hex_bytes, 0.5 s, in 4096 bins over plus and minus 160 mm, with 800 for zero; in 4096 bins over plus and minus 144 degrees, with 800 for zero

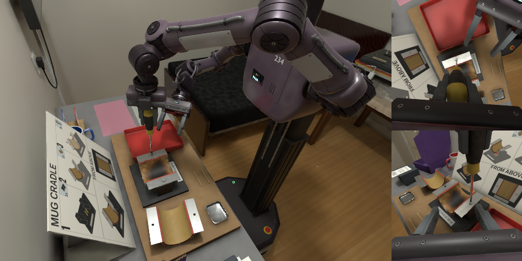R -57 566 624, -24 46 -85, -96 1 27, 70. L -116 476 561, 0 100 0, 100 0 1, 29. Base. Camera 735, 5 67 74, 100 -8 0

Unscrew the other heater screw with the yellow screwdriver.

8008008008008008005DF8018008458047FD91AFFF800800800
